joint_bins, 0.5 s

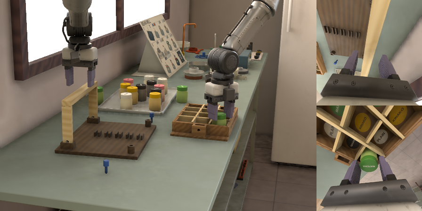R joints -47 -7 -42 70 -50 -46 96, -150 45 70, 0 0 -100, -49 -87 0, 49. L joints -13 54 -45 114 26 -65 -18, 198 310 179, 0 0 -100, 93 36 0, 55. Torso joints 673. Base. Camera -806 1523 539, 50 -83 -27, -85 -52 2

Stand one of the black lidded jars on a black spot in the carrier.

119 135 130 161 142 115 108 161 128 128 128 128 128 128 128 149 128 128 128 128
